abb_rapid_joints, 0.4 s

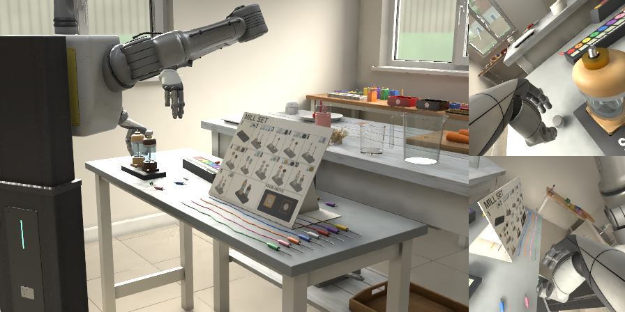R joints 97 55 -95 120 -59 98 40, 366 -181 262, 0 0 -100, -79 -62 0, 38, tips 14 23 134, 25 78 135, 7 78 135, -11 43 71. L joints 46 52 -66 113 39 -52 40, 622 143 51, 0 0 -100, -81 59 0, 38, tips 14 -24 134, 25 -78 136, 7 -78 135, -11 -44 71. Torso joints 724. Base. Camera -1281 -1116 529, 89 39 -22, 40 -92 0
T_ROB_R: MoveAbsJ [97.4,55.2,-95.1,119.5,-58.7,97.9,39.8], vmax, fine, tool0;
T_ROB_R: g_MoveTo 38.1;
T_ROB_R: Set_thumb [14.1,23.4,133.8];
T_ROB_R: Set_index [25.1,77.8,134.9];
T_ROB_R: Set_middle [7.1,77.5,135.0];
T_ROB_R: Set_ring [-11.0,43.2,71.1];
T_ROB_L: MoveAbsJ [46.0,52.2,-65.9,112.7,39.3,-52.4,40.4], vmax, fine, tool0;
T_ROB_L: g_MoveTo 37.7;
T_ROB_L: Set_thumb [14.2,-23.9,133.8];
T_ROB_L: Set_index [25.3,-77.8,135.7];
T_ROB_L: Set_middle [6.8,-77.8,135.3];
T_ROB_L: Set_ring [-10.7,-43.5,71.2];
Set_torso [723.8];
Set_base [0.0,0.0,0.0];

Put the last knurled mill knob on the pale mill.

T_ROB_R: MoveAbsJ [97.4,55.1,-95.1,119.3,-58.6,98.0,39.8], vmax, fine, tool0;
T_ROB_R: g_MoveTo 38.4;
T_ROB_R: Set_thumb [14.0,22.6,133.8];
T_ROB_R: Set_index [25.4,78.0,134.9];
T_ROB_R: Set_ring [-11.1,43.9,70.7];
T_ROB_L: MoveAbsJ [43.5,50.0,-66.6,110.3,36.0,-50.9,40.4], vmax, fine, tool0;
T_ROB_L: g_MoveTo 38.2;
T_ROB_L: Set_thumb [14.2,-23.6,133.9];
T_ROB_L: Set_index [25.3,-78.0,135.7];
T_ROB_L: Set_middle [6.8,-77.9,135.3];
T_ROB_L: Set_ring [-10.7,-43.5,71.3];
Set_base [0.0,0.1,0.0];
